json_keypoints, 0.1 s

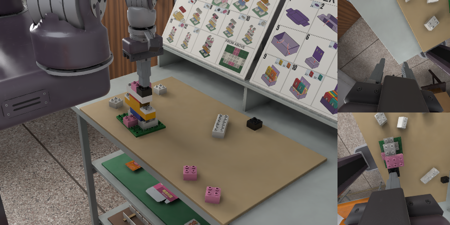R 346 23 160, 0 0 -100, 99 -11 0, 0. L 340 364 131, 0 0 -100, -71 -70 0, 48. Base. Camera -222 -811 639, 53 68 -50, 79 -62 -1
{"right": {"points": [345.9, 22.5, 280.1, 335.7, 23.8, 160.1, 355.6, 21.6, 160.1]}, "left": {"points": [340.2, 363.8, 251.4, 315.9, 339.8, 131.4, 364.9, 387.7, 131.5]}, "base": [0.0, 0.0, 0.000]}

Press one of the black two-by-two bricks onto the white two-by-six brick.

{"right": {"points": [345.5, 22.7, 279.6, 335.4, 24.2, 159.6, 355.3, 21.9, 159.6]}, "left": {"points": [340.3, 363.7, 251.3, 316.0, 339.8, 131.2, 365.0, 387.7, 131.3]}, "base": [-0.1, 0.1, 0.000]}
